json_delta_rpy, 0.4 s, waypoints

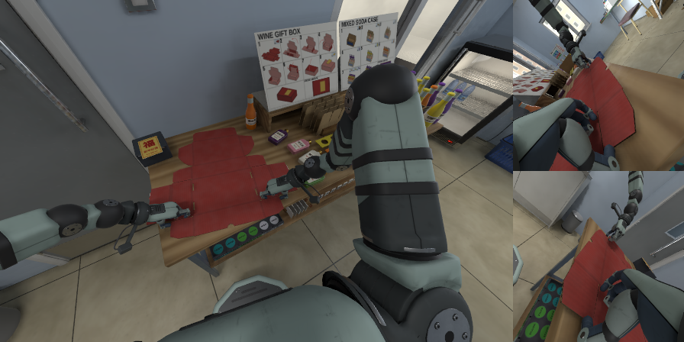R 407 -166 806, 4 12 -99, 22 97 13, 30, tips 13 9 92, 13 67 91, 5 37 62, -9 34 55. L 417 169 804, 4 -12 -99, -19 97 -13, 30, tips 13 -9 92, 13 -67 91, 5 -37 63, -8 -33 55. Base. Camera 126 -21 1369, 59 -17 -79, -28 -96 0

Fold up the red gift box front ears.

{"right": {"position": {"x": -0.4, "y": 9.0, "z": 8.7}, "rotation": {"roll": 1.0, "pitch": 0.0, "yaw": 0.1}, "grip": 0.17, "thumb": {"thumb_x": 2.1, "thumb_y": 10.0, "thumb_z": -6.5}, "index": {"index_x": -0.2, "index_y": 0.1, "index_z": 0.0}, "middle": {"middle_x": 0.0, "middle_y": 0.0, "middle_z": 0.1}, "ring": {"ring_x": 0.0, "ring_y": 0.0, "ring_z": -0.2}}, "left": {"position": {"x": -1.6, "y": -8.4, "z": 9.8}, "rotation": {"roll": -0.8, "pitch": -0.2, "yaw": -0.2}, "grip": 0.17, "thumb": {"thumb_x": 2.5, "thumb_y": -9.8, "thumb_z": -6.5}, "index": {"index_x": 0.0, "index_y": 0.5, "index_z": 0.0}, "middle": {"middle_x": 0.2, "middle_y": 0.0, "middle_z": 0.5}, "ring": {"ring_x": 0.0, "ring_y": 0.0, "ring_z": 0.1}}, "base": {"forward": -0.3, "left": 0.0, "turn_left": 0.0}}
